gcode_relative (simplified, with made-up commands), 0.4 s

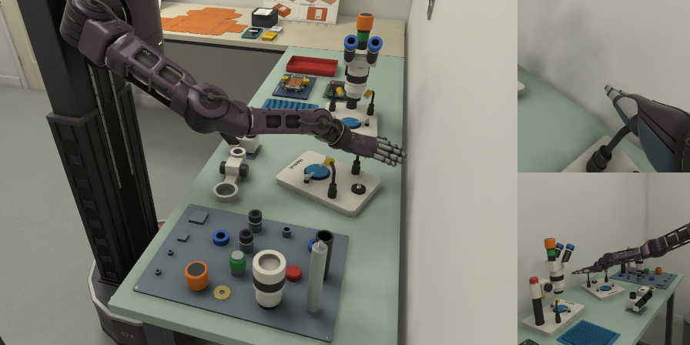R 697 9 49, 26 28 -92, 95 8 29, 25, tips 47 87 62, 22 121 81, 4 129 86, -14 119 85, -34 103 72. Base. Camera 673 -918 651, -23 78 -59, 96 28 0

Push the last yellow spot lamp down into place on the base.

G91 G1 X-0.2 Y-0.2 Z5.4 A0.0 B0.0 C0.0 S24.8
